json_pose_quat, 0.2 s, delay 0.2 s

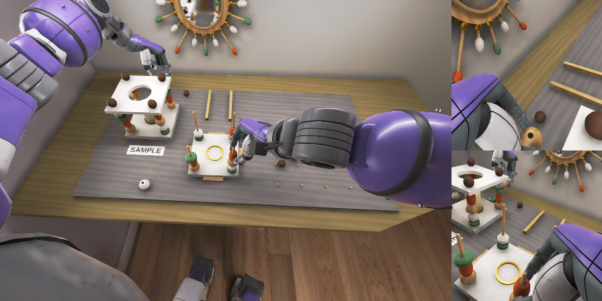R 356 77 118, -23 33 -92, 86 50 -4, 12, tips 15 28 124, 16 65 125, 7 44 62, -11 42 56. L 559 401 99, -30 -31 -90, -91 37 18, 13, tips 15 -26 124, 15 -65 125, 6 -43 68, -10 -40 60. Base. Head 20 59. Camera 144 24 493, 48 18 -86, 34 -94 0
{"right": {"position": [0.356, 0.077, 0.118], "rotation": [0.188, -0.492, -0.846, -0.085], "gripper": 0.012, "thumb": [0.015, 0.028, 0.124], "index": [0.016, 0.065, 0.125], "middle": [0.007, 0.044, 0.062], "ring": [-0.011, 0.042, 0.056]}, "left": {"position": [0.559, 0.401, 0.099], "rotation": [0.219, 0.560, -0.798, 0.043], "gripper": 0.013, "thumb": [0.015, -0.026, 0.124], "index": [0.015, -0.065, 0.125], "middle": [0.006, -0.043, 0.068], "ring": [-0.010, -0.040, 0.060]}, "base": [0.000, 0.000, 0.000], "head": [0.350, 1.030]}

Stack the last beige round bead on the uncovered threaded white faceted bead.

{"right": {"position": [0.390, 0.013, 0.133], "rotation": [0.176, -0.522, -0.831, -0.084], "gripper": 0.035, "thumb": [0.015, 0.012, 0.124], "index": [0.016, 0.081, 0.125], "middle": [0.007, 0.043, 0.072], "ring": [-0.010, 0.040, 0.065]}, "left": {"position": [0.548, 0.386, 0.187], "rotation": [0.220, 0.514, -0.828, 0.034], "gripper": 0.000, "thumb": [0.016, -0.033, 0.123], "index": [0.016, -0.058, 0.124], "middle": [0.006, -0.044, 0.064], "ring": [-0.010, -0.041, 0.058]}, "head": [0.350, 1.028]}
